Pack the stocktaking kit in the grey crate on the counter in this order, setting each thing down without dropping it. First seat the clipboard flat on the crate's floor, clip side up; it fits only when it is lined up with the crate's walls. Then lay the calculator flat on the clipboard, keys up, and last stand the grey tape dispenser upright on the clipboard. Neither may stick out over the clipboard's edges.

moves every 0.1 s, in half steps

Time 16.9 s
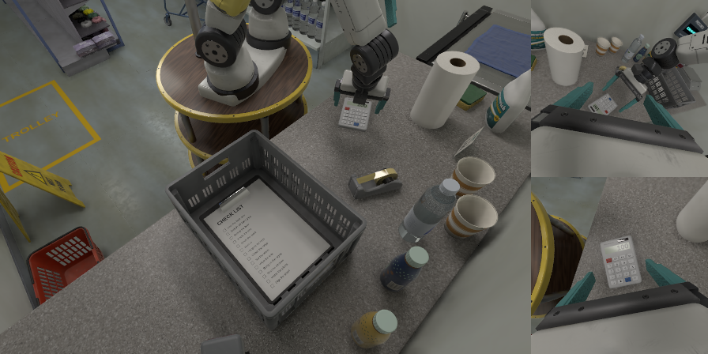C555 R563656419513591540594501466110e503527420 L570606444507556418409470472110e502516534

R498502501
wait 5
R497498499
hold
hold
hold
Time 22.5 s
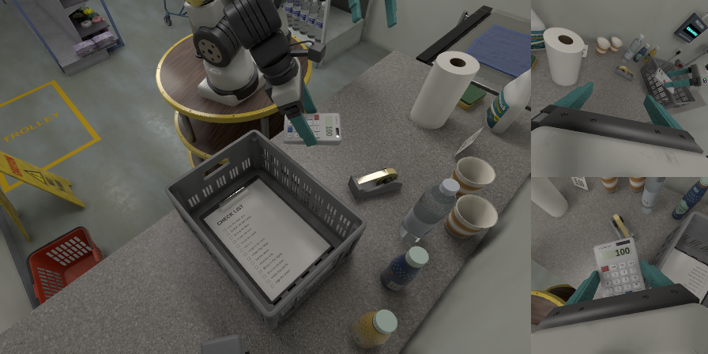C555 R520623366543590494486500401087e450517434 L570606444507556418409470472110e502516534

R453496445500536500500
R452496446500536500500
R452496446500536500500
R452498446498538501500
R452504446498538501500
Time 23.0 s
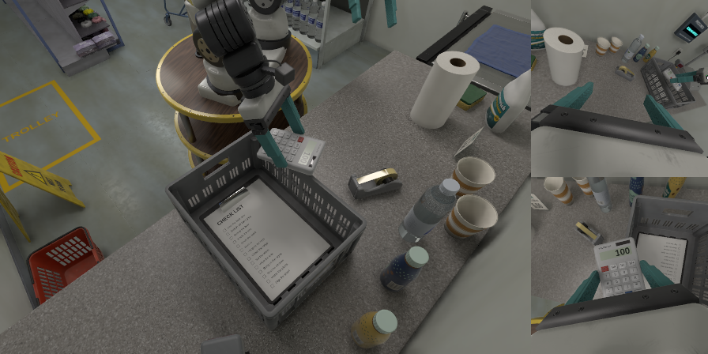C555 R507623350538590480453500412087e451517433 L570606444507556418409470472110e502516534

R453510448500536500500
R453528448500536500500
R454550452500534500500
R464572462500526500500
R474586473498518501500
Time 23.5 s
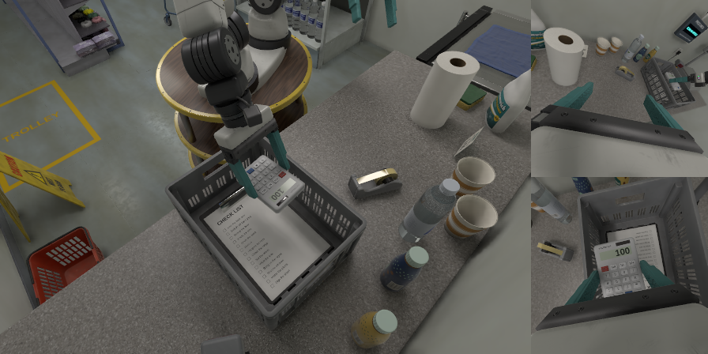C555 R495634336530591470427501431087e460518424 L570606444507556418409470472110e502516534

R484582486498512501500
R489568497
R494546501500502500500
R496526502
R499510503
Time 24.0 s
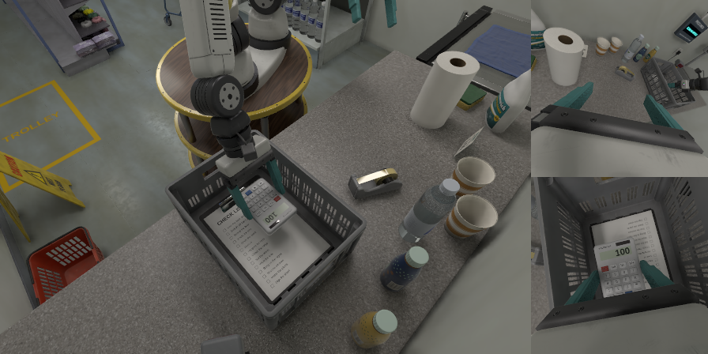C555 R493650334528591468423501436087e469522412 L570606443507556418409470472110e502516534

hold
hold
hold
R499498503
R499504503
R499516503498500501500
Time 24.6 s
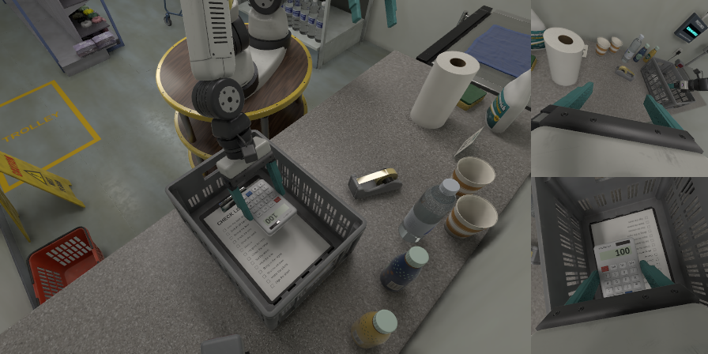C555 R493652334528591468423500436087e470522412 L570606444507556418409470472110e502516534

R501530502
R501542502
R498542501
R498532501
R499522503
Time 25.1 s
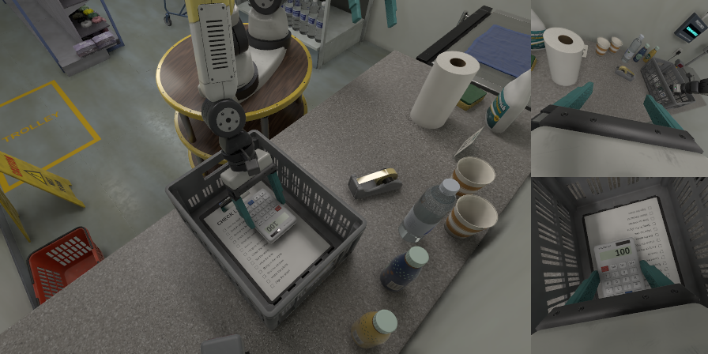C555 R493662334527591468423500436087e471526403 L570606443507556418409470472110e502516534

R497518504
R497510504500500500514
R499504503
hold
hold
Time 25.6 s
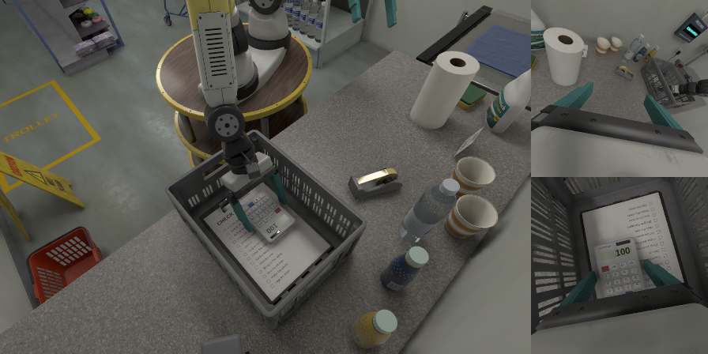C555 R493665334527591468423500436101e471527401 L570606443507556418409470472110e502516534

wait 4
R499498503
hold
hold
R499484503
R499466503
R499442503
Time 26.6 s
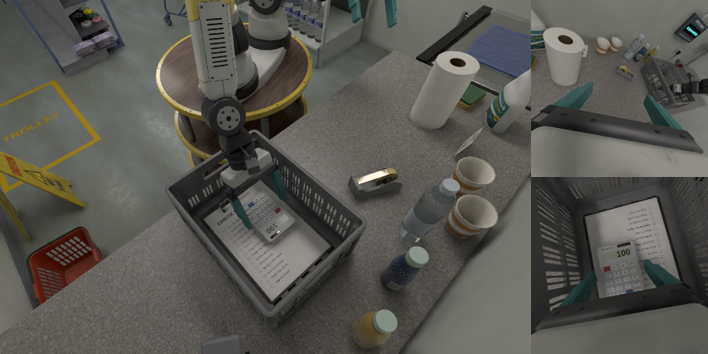C555 R493660334527591468423500436101e471525404 L570606443507556418409470472110e502516534

R501418502
R501404502
R502398504500498500489
R508398507500494500500
R518402509500490500500
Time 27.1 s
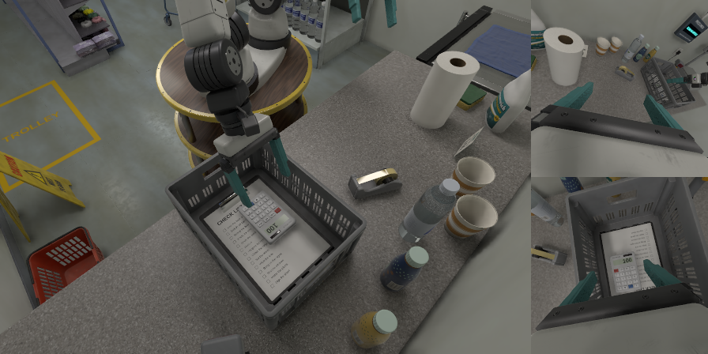C555 R495633335529590468426500433101e462518423 L570606444507556418409470472110e502516534

R536414513501482502500
R554428517501472502500
R565450520500468500500
R569472525500466500500
R572486526500464500500
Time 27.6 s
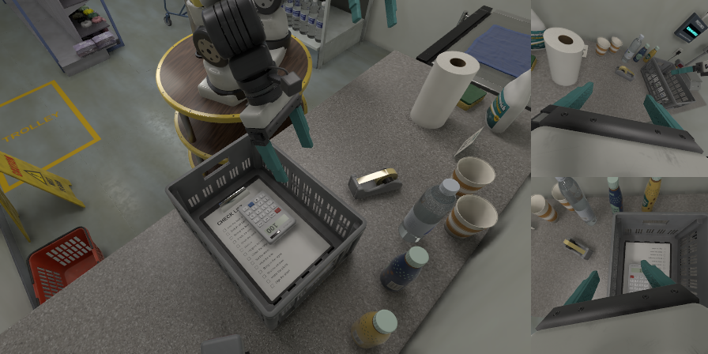C555 R512618340535591477447499415090e457517429 L570606443507556418409470472110e502516534

R572496526501464497500
R575506526501464497500
R577516527500464500500
R580528528500464500500
R580538528499464498500
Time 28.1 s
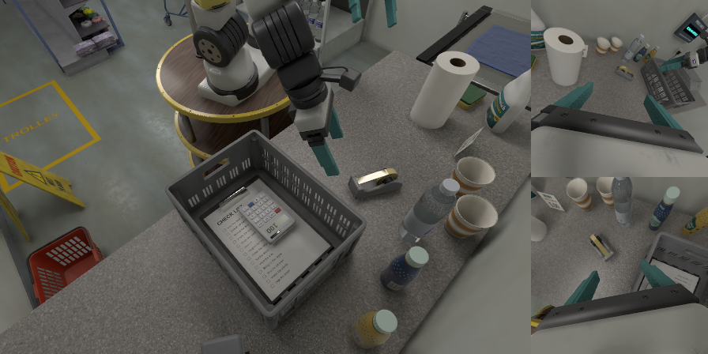C555 R533623347541591491479500402090e468518422 L570606444507556418409470471110e502516534

R580546528499466498500
R580552528500466500500
R575560526502466499500
R567564524501470497500
R550558519499476498500
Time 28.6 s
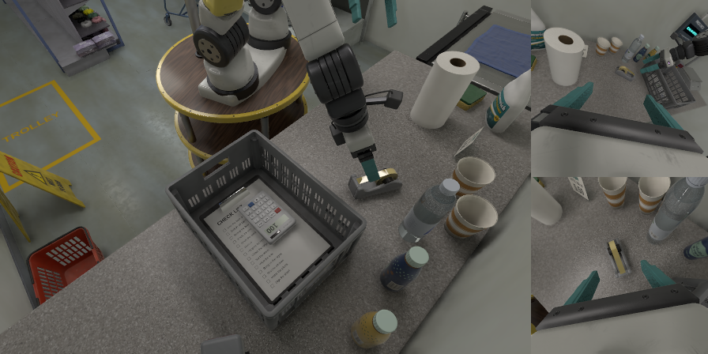C555 R554640354542591505510500401090e487524412 L570606443507556418409470471110e502516534

R534548514499480498500
R521534509499488498500
R509522504500494500500
R504508503
hold
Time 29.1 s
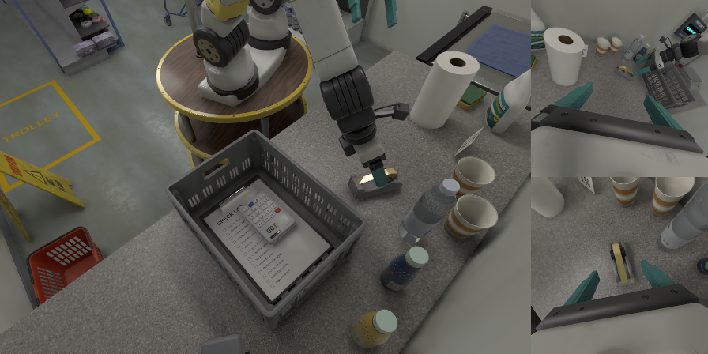C555 R559647355541591508519500402090e494529407 L570606444507556418409470472110e502516534

hold
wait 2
R503508501499496498500
R506518499499494498500
R515536499500496500500
R522550504500496500500
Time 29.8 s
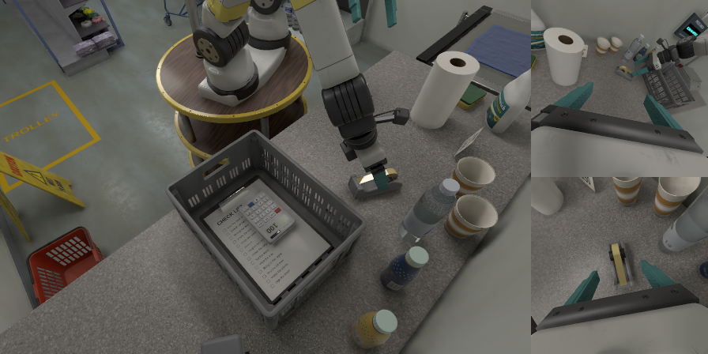C555 R561651355542590509522500402090e497531404 L570606444507556418409470472110e502516534

R526556507
R523552506
R516542505
R514530506
R509520504
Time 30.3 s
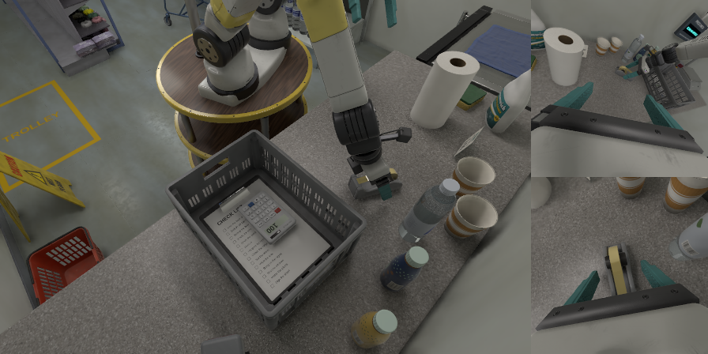C555 R567664356541590510523500403090e504538398 L570606444507556418409470472110e502516534

R506514503500500500460
R504506503500500500460
R501502502500500500460
R499500503500500500460
R499500503500500500460
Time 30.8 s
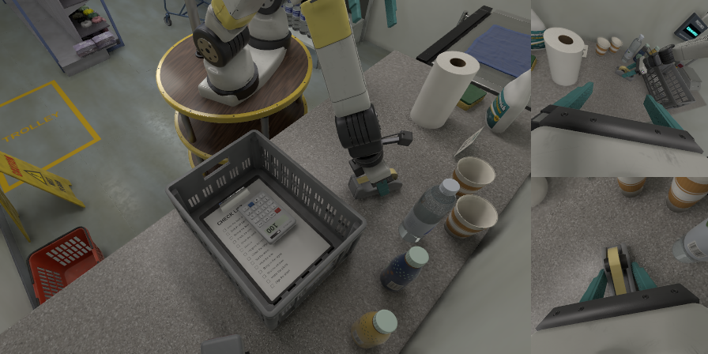C555 R568667356541591510523500403051e505539397 L570606444507556418409470472110e502516534

R498500501500500500490
R498500501499500498490
R498498501499500498490
hold
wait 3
R498486501
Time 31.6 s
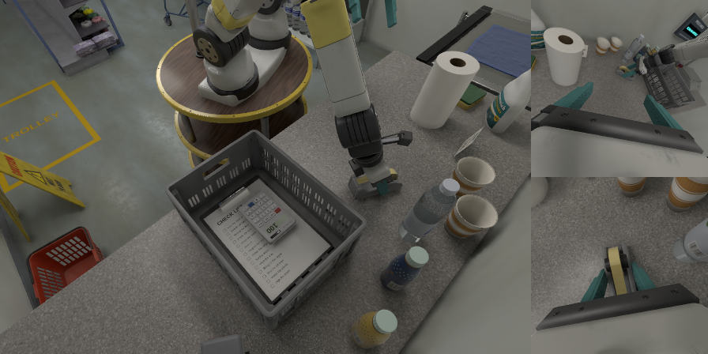C555 R568667356541591510523500403051e505539397 L570606444507556418409470472110e502516534

R498468501
R501438502
R498410501498500501500
R496394500
R494390497
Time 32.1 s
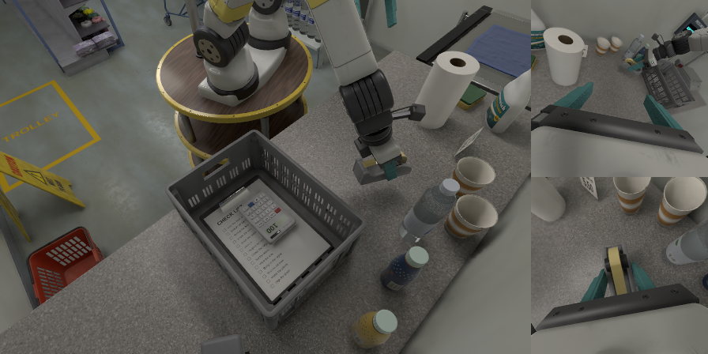C555 R567646356541591509523499403051e500532406 L570606444507556418409470472110e502516534

R480394483500496500500
R462402470500492500500
R440422454502488499500
R426444444500484500500
R419462436499482498500
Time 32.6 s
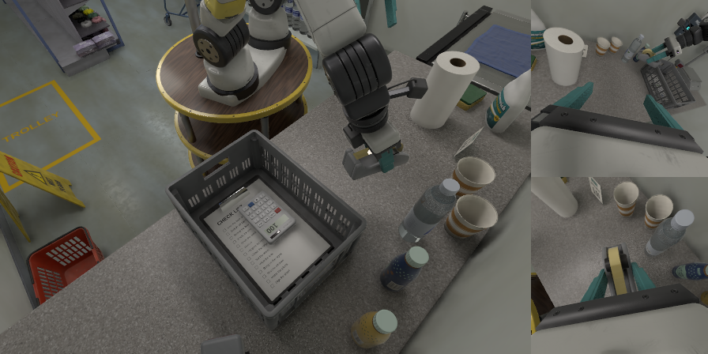C555 R553626345540591514534500406051e490527408 L570606444507556418409470472110e502516534

R417472435499482498500
R414478434500482500500
R414480434500482500500
R414486434500482500500
R415488436498482501500
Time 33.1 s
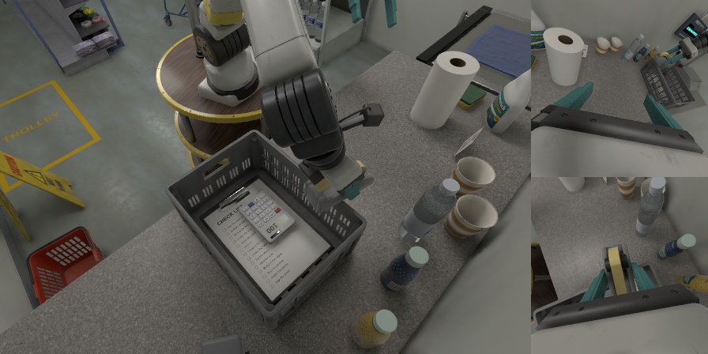C555 R530622326537591521550500413051e487533396 L570606443507556418409470472110e502516534

R415494436498482501500
R417502435500484500500
R421524440500484500500
R430548448500486500500
R450572465500490500500
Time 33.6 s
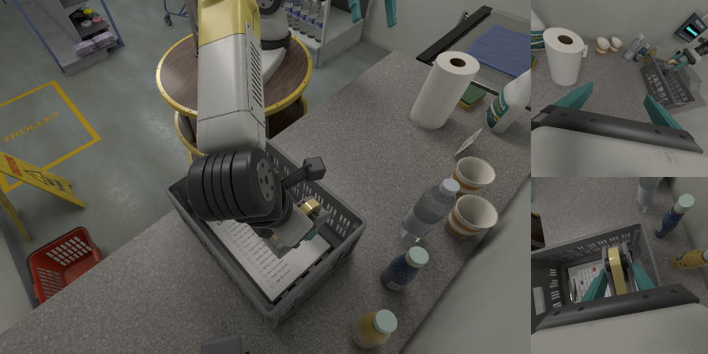C555 R509630309533591527562500422051e483547378 L570606443507556418409470472110e502516534

R472586481497494499500
R488580495
R496564500
R499542503
R499522503
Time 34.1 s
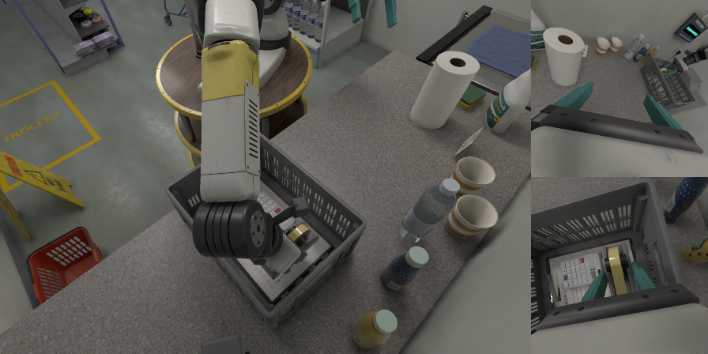C555 R506649308533591527564499423051e483554372 L570606443507556418409470472110e502516534

R499506503500500500500
hold
hold
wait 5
R499506503
R497520504
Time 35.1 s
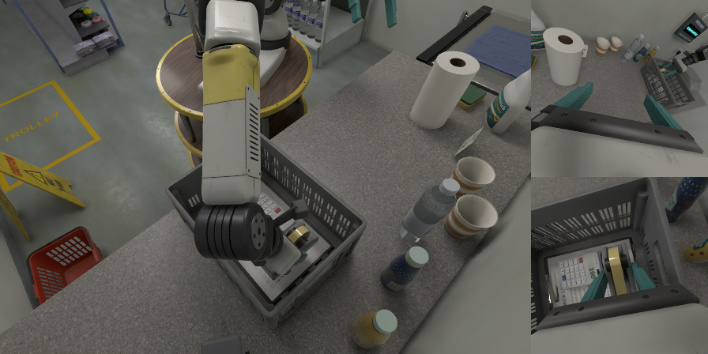C555 R506650307533591527564499423051e483555371 L570606443507556418409470472110e502516534

R498536505
R497542504500498500500
R499534503
R499524503
R499514503
